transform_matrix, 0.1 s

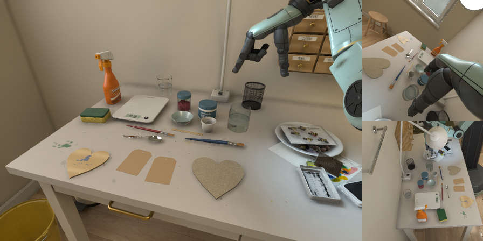R 299 -515 230, 0 0 -100, 100 0 0, 81, tips 20 -13 147, 20 121 150, 8 53 96, -13 48 84. Camera 355 101 403, 24 -83 -51, -96 -27 0
matrix: 0.000 1.000 0.000 0.299 1.000 0.000 -0.001 -0.515 -0.001 0.000 -1.000 0.230; gripper: 0.081; thumb: 0.020 -0.013 0.147; index: 0.020 0.121 0.150; middle: 0.008 0.053 0.096; ring: -0.013 0.048 0.084

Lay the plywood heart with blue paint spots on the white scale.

matrix: 0.000 1.000 0.000 0.299 1.000 0.000 0.000 -0.515 0.000 0.000 -1.000 0.230; thumb: 0.019 -0.013 0.148; index: 0.019 0.125 0.148; middle: 0.008 0.052 0.090; ring: -0.013 0.048 0.080
